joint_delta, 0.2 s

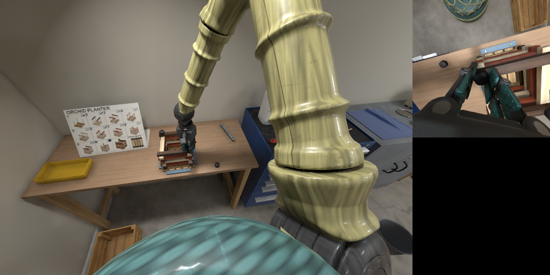R joints 138 10 11 122 139 23 90, 618 -186 178, 0 0 -100, 76 65 0, 27. Torso joints 791. Base. Head -27 46. Camera 122 -37 781, 62 -32 -72, -45 -89 0

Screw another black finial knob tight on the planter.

R501490492500523492540473 B500500500
